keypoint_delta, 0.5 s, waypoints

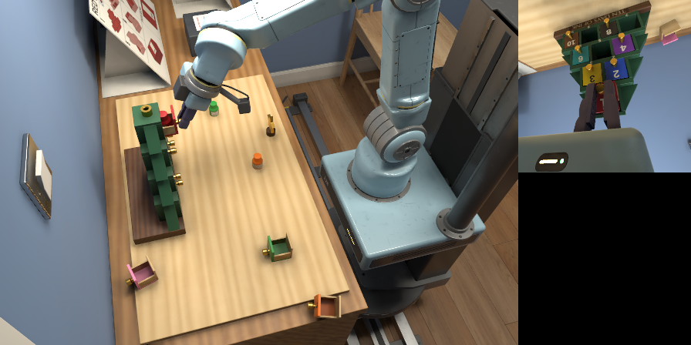R -147 647 624, -45 89 -11, 22 -1 -97, 11. Camera 1678, 0 79 61, 100 0 0

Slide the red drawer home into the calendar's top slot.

R487500497503499489498499510
